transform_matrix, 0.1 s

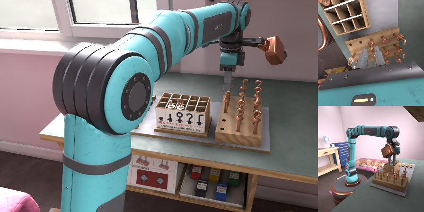R 772 -257 161, 0 0 -100, 100 -10 0, 22. Base. Camera -89 -241 613, 82 21 -53, 21 -98 -6
matrix: 0.098 0.995 -0.002 0.772 0.995 -0.098 0.004 -0.257 0.004 -0.003 -1.000 0.161; gripper: 0.022
base: 0.000 0.000 0.000

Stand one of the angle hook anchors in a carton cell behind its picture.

matrix: 0.089 0.996 -0.002 0.773 0.996 -0.089 -0.003 -0.257 -0.003 -0.001 -1.000 0.156
